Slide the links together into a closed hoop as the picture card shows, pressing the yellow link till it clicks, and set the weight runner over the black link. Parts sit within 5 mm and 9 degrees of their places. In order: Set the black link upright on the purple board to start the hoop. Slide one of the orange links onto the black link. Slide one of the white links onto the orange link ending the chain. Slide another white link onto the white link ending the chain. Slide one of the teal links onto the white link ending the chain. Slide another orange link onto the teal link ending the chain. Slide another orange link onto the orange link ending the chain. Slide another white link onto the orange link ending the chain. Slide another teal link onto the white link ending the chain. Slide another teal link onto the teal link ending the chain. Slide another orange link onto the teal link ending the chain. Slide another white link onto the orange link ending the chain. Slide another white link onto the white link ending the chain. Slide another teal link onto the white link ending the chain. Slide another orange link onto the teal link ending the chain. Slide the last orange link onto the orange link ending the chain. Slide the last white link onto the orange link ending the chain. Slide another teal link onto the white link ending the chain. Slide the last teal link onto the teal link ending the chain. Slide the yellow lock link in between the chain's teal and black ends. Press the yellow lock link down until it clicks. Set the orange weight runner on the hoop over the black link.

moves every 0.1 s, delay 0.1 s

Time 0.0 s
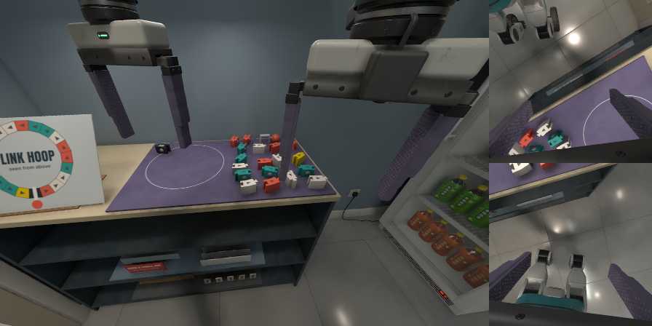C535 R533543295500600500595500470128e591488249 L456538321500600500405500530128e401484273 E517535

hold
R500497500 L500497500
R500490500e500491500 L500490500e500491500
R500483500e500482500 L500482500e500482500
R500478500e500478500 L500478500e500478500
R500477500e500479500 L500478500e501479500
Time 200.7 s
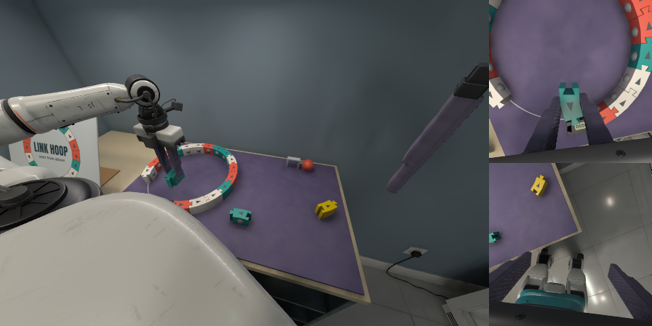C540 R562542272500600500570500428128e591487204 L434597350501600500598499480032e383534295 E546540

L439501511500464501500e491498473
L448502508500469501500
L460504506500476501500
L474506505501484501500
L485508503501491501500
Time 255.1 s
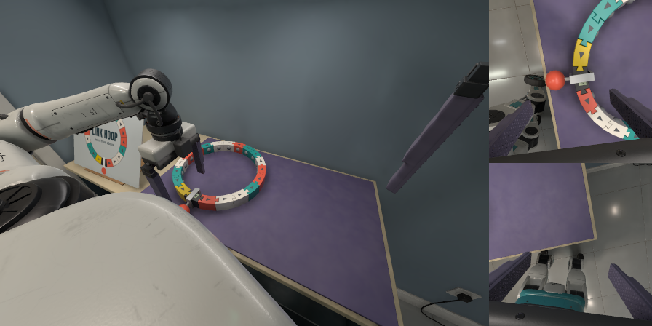C540 R562542272500600500570500428128e591487204 L461587327500600501542499591128e391541311 E546540

L522478489
L513488494
hold
hold
hold
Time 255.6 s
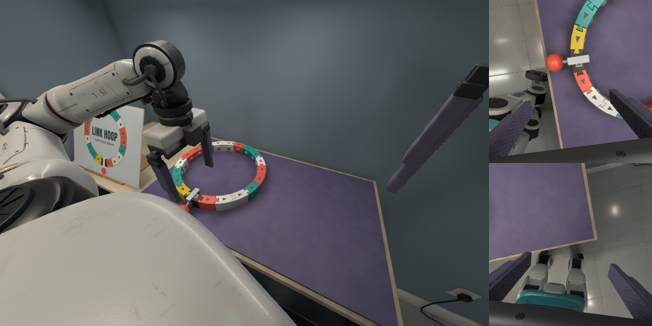C540 R562542272500600500570500428128e591487204 L467580324500600501542499591128e397539318 E546540

hold
hold
hold
hold
hold
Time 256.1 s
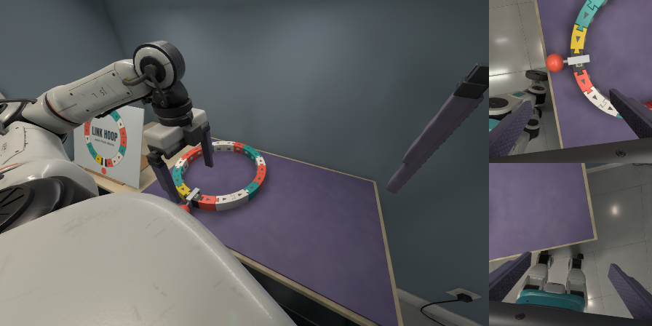C540 R562542272500600500570500428128e591487204 L467580324500600501542499591128e397539318 E546540

hold
hold
hold
hold
hold
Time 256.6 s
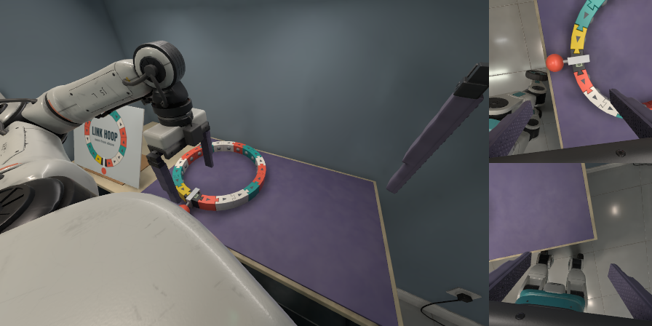C540 R562542272500600500570500428128e591487204 L467580324500600501542499591128e397539318 E546540

done
